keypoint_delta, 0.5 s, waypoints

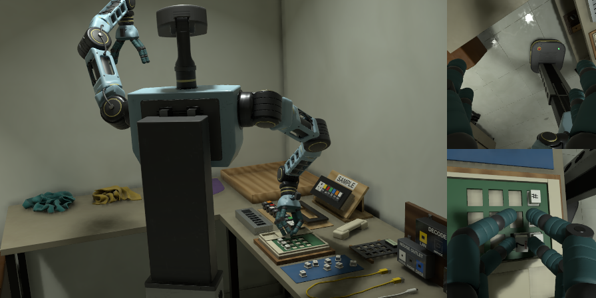R 200 761 1908, -6 81 -59, -93 -25 -25, 9, tips 19 -12 131, 19 12 131, -19 14 131, -19 -14 131. L -370 126 2154, 0 100 0, 98 0 -22, 112, tips 19 66 131, 19 -66 131, -19 -66 131, -19 66 131. Base. Camera 836, -1 22 97, 100 6 0

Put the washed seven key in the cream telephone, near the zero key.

R500513502504500500495498499i500500500m500493497r500508497 L500500500500500499500500499 B500500500
